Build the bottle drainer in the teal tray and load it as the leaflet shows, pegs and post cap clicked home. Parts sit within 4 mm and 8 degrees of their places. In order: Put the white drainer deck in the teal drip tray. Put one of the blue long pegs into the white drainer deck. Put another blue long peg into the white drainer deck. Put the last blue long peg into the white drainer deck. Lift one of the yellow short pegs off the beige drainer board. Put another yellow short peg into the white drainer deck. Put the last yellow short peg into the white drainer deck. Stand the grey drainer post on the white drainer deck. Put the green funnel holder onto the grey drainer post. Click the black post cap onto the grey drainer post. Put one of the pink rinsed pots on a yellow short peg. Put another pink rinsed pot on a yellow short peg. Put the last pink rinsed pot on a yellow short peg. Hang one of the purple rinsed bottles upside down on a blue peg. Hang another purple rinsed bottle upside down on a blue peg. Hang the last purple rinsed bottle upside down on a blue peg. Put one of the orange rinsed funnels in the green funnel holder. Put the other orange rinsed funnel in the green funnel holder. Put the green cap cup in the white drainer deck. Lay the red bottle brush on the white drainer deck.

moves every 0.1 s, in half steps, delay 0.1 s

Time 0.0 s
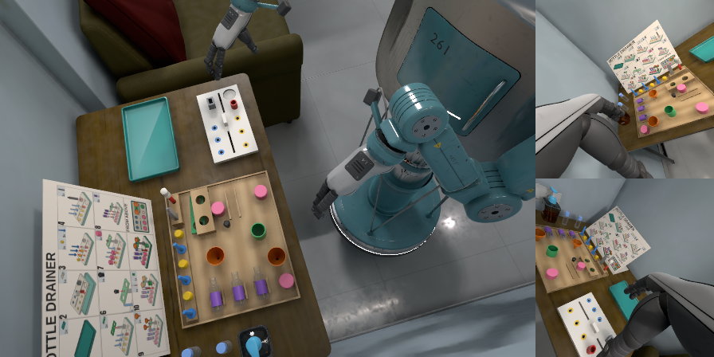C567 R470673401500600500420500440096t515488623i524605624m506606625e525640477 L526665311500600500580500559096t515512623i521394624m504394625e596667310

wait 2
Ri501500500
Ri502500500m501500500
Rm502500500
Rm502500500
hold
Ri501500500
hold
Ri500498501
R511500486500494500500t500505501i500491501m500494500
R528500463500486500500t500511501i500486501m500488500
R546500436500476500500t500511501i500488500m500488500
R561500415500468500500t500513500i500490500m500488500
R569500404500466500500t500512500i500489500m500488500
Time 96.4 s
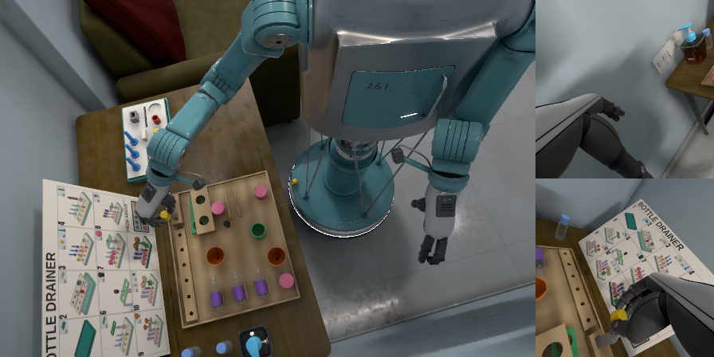C567 R421705319500600500423500436015t516532623i524562625m505562625e459686399 L568687297500600500499500600096t515512623i521394624m504394625e603692355

R468460606500534500500
R464484615502534498500
R463504619502530498500
R464518617502528500500
R464526617502528500500
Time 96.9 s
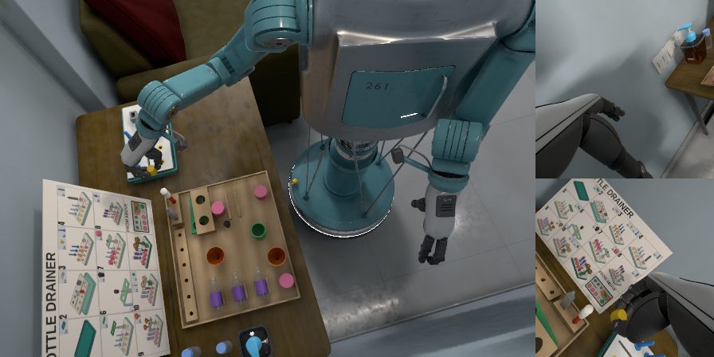C567 R412701349501600499408501461015t516532623i524562625m505562625e468686414 L568687297500600500499500600096t515512623i521394624m504394625e603692355

R464536613502530500500
R466548607500530500500
R471560590500526500500
R480572569502520500500
R487570544502514500500
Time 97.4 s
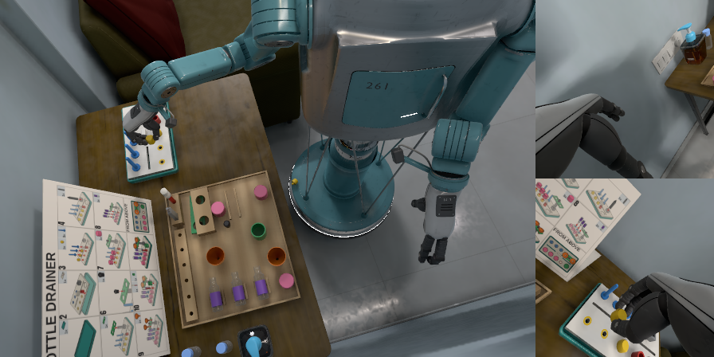C567 R403715374501600499401501484015t516532623i524562625m505562625e482686422 L568687297500600500499500600096t515512623i521394624m504394625e603692355

R494558519500508500500
R499536504500504502500
R500516500
hold
hold
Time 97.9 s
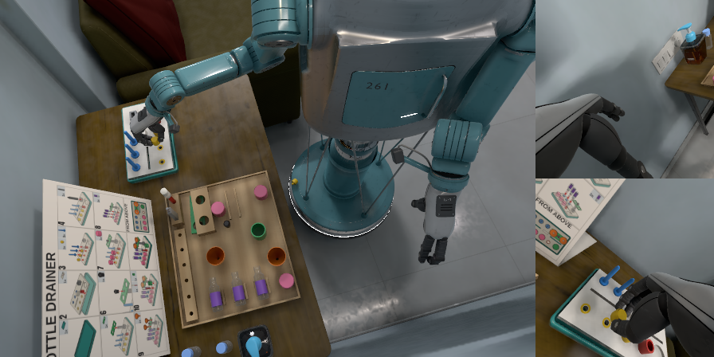C567 R403724377500600499401500488015t516532623i524561625m505562625e486688421 L568687297500600500499500600096t515512623i521394624m504394625e603692355

hold
R502508500500502502500
R502516500497502504500
R500520498497500504500
R500520498497498504500t502527489i497485494
R500518498
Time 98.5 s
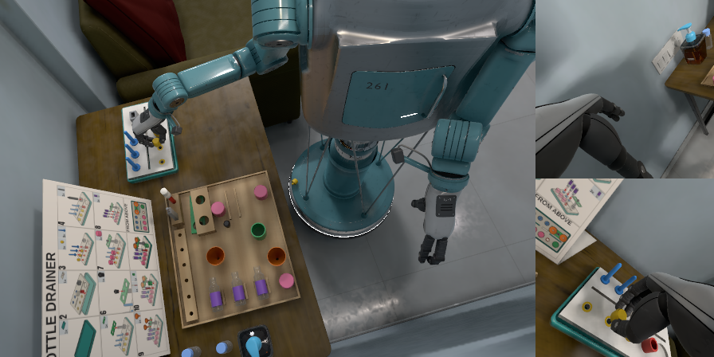C567 R403727377498600498401498489015t516532623i524562625m505562625e489689420 L568687297500600500499500600096t515512623i521394624m504394625e603692355

R500516500
R500514500
R500514500
R500512500
hold
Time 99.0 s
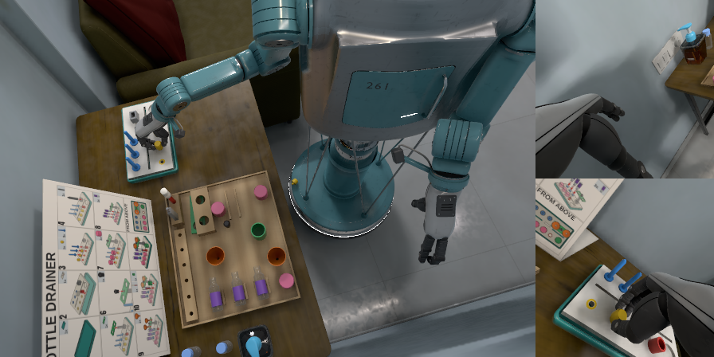C567 R403730377497600497401497489015t515532623i524561625m505562625e490689420 L569687297500600500499500600096t515512623i521394624m504394625e603692355

hold
R500516500t503532486i497482493m500484493
R500522500t503533485
R500522500t503533484
Ri496482492m499483492
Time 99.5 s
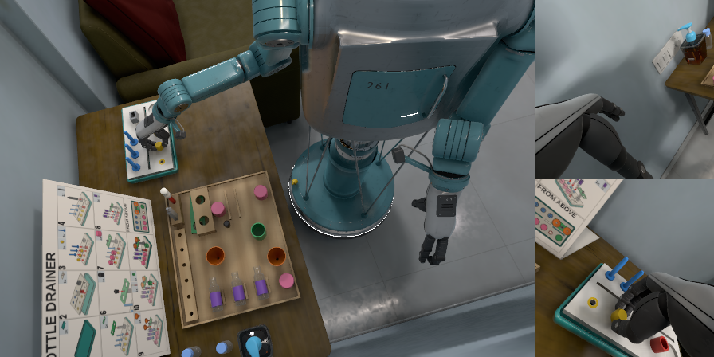C567 R403732377497600497401497489014t515532623i524561625m506562625e490689419 L569687297500600500499500600096t515512623i521394624m504394625e603692355

hold
Rt504533485
hold
R502508502
R502502502
R502502502500500500500
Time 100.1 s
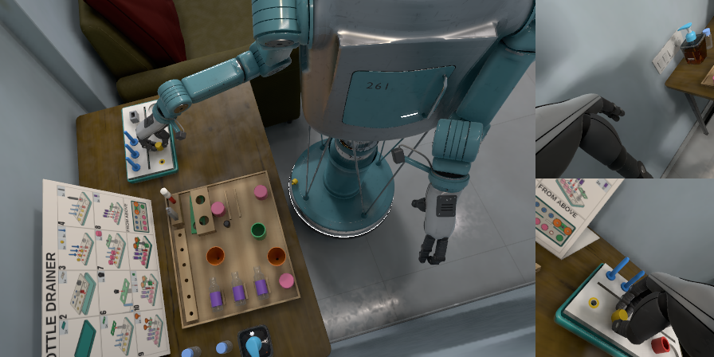C567 R403732377497600497401497488014t514532623i523561625m504562625e490689420 L568687297500600500499500600096t515512623i521394624m504394625e603692355

R504502503
hold
R504502503
hold
hold
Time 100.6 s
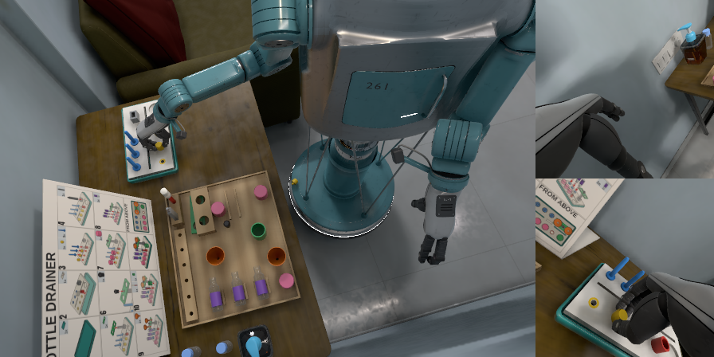C567 R403732377497600497401497488014t514532623i523561625m504562625e491689420 L568687297500600500499500600096t515512623i521394624m504394625e603692355

Rt505531486i498482493
Rt502516495i499491497m501492497
Rt499500500i499500500m500500501
Rt500499500i499501500m500501500
Rt500499500i499502500m499501500
Rt500499499i500502499m500502499
Rt500497500i500503500m500503500
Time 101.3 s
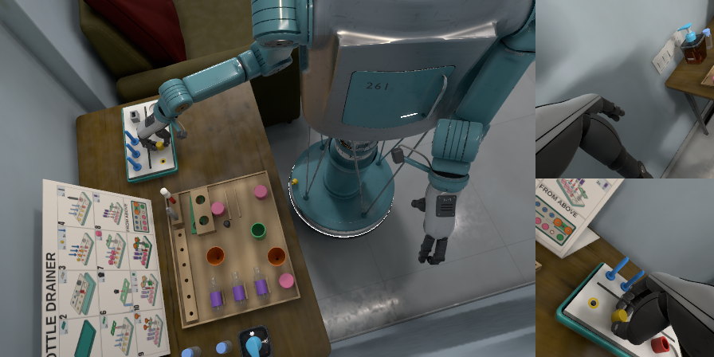C567 R403732377497600497401497488019t514530623i523564625m504564625e491689420 L568687297500600500499500600096t515512623i521394624m504394625e603692355

Rt500493500i500507500m501508500
Rt501493501m501506500
Rt501496501m501504500
Ri501501500m501501500
hold
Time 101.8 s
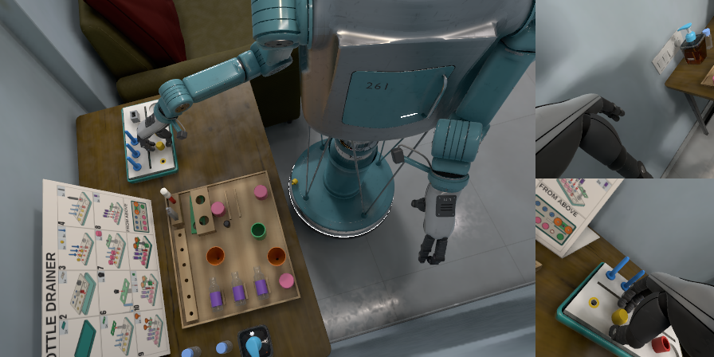C567 R403732377497600497401497488033t515523624i524571625m506571625e491689420 L568687297500600500499500600096t515512623i521394624m504394625e603692355

Rm501500500
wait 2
R500480500
R502458498e489490514
R514438493500504498500
R532434484500510498500
R559454469502516498500
